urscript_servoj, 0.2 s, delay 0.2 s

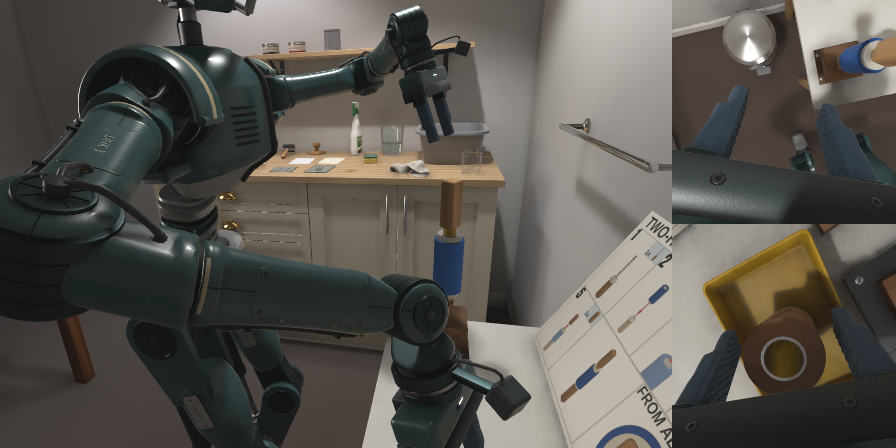R joints 49 74 -74 100 -123 59 64, 450 -444 880, 29 -15 -94, -48 -88 -1, 74. L joints 97 32 -76 105 -95 94 -141, 479 78 1180, 32 -12 -94, -54 -84 -8, 56. Torso joints 477. Base. Camera 365 -767 1291, -11 94 -34, 99 10 -4
servoj([0.8582, 1.2920, -1.2879, 1.7441, -2.1546, 1.0306, 1.1130]) # right
rq_move(84) # right
servoj([1.6956, 0.5552, -1.3227, 1.8306, -1.6632, 1.6385, -2.4634]) # left
rq_move(124) # left
set_torso([0.477])
set_base([0.000, 0.000, 0.0000])

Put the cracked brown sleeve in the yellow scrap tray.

servoj([0.9186, 1.3575, -1.2325, 1.8330, -2.0820, 1.1355, 1.0816]) # right
